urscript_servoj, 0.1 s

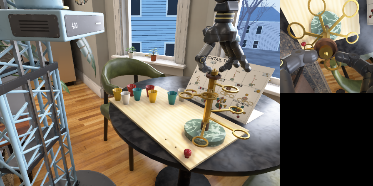R joints -64 86 -84 115 -89 -83 108, 657 130 306, 0 -1 -100, 93 36 0, 34, tips 0 -30 158, 30 122 160, 0 28 160, -30 120 161. Torso joints 730. Base. Camera 452 -563 513, -11 91 -41, 99 12 -1
servoj([-1.1189, 1.5088, -1.4595, 2.0158, -1.5540, -1.4466, 1.8785])
rq_move(197)
set_thumb([0.000, -0.030, 0.158])
set_index([0.030, 0.122, 0.160])
set_middle([0.000, 0.028, 0.160])
set_ring([-0.030, 0.120, 0.161])
set_torso([0.730])
set_base([0.000, 0.000, 0.0000])

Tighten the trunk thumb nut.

servoj([-1.1206, 1.5287, -1.4545, 2.0141, -1.5339, -1.4499, 1.5244])
set_index([0.030, 0.126, 0.156])
set_middle([0.000, 0.028, 0.161])
set_ring([-0.030, 0.123, 0.158])
set_torso([0.742])
set_base([0.000, 0.000, 0.0001])
